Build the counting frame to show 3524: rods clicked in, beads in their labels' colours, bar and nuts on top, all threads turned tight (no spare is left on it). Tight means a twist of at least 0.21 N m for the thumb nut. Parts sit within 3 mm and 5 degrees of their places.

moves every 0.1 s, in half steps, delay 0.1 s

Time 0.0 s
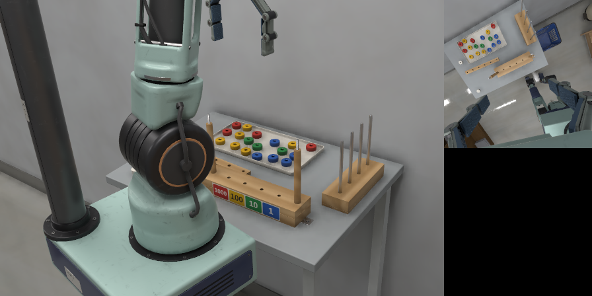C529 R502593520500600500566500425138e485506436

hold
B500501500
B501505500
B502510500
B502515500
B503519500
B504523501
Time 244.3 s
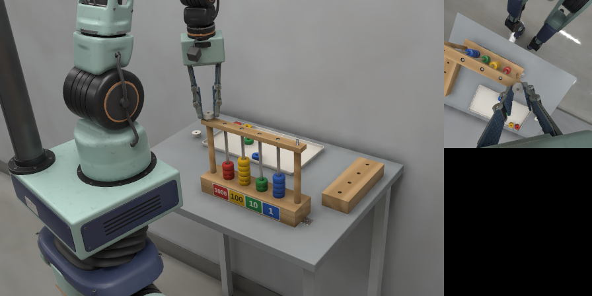C529 R481640551500600500400500496026e456508493

hold
R499502498500500500511
hold
hold
hold
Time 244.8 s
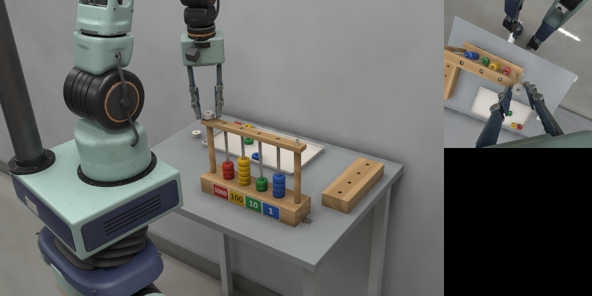C529 R481641550500600501400500496037e456508493

R500500500500476500500e510502497
R500500500500434500500
R502500499500404500500
R500500500500396500500
R500500500500398500500
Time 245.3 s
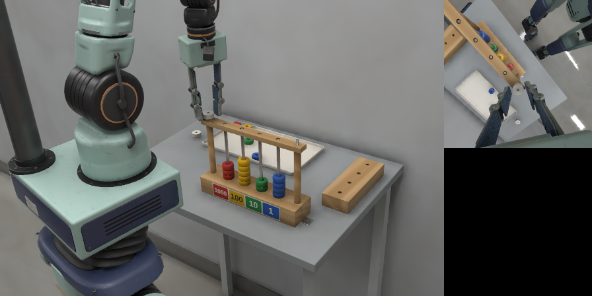C529 R481641550500600500421500439037e458508492

R500500500500396500500
R500500500500396500500
R500500500500396500500
R500500500500396500500e519504492
R500500500500396500500
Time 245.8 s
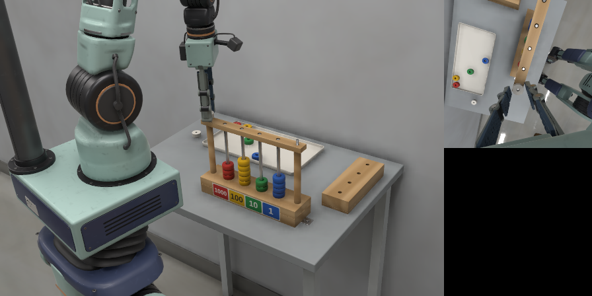C529 R480641550500600500508500400037e461509491

R501500502500396500500
R500500500500396500500
R500500500500396500500
R500500500500396500500
R500500500500396500500
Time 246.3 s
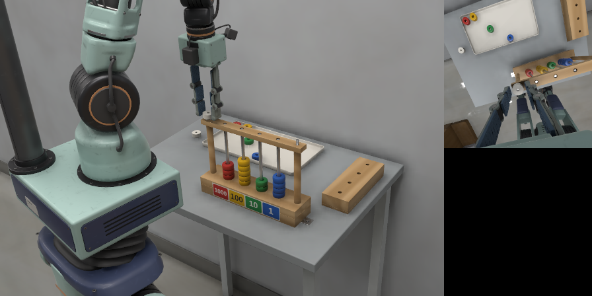C529 R481641550501600500588500452037e465510489

R500500500500396500500e530508488
R500500500498396501500
R500500500498398501500
R501500502500398500500
R500500500500396500500
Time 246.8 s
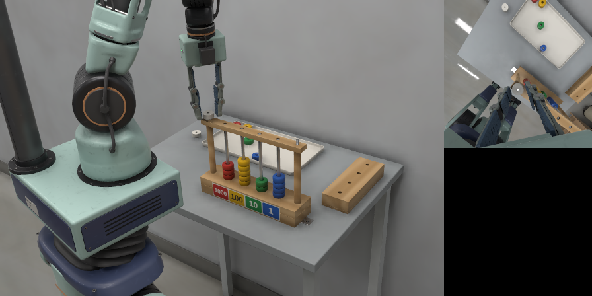C529 R481641551500600500589500546037e473512486

R500500500500396500500
R500502500501396502500
R500502500500396500500e552524479
R500500500500396500500
R500500500500398500500
